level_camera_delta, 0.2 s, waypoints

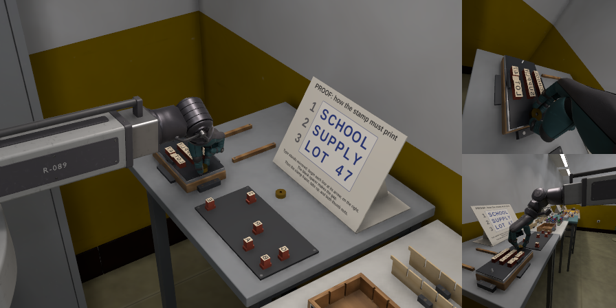R -105 909 1297, -2 100 -1, 18 1 98, 17, tips 15 30 121, 23 63 122, 6 63 122, -8 29 70, -16 30 61. Base. Camera 963, -2 56 83, 100 4 0

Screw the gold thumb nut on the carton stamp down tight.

R500500502500555499485t502519493i499493498m500490496r500499496l501500499 B500500500
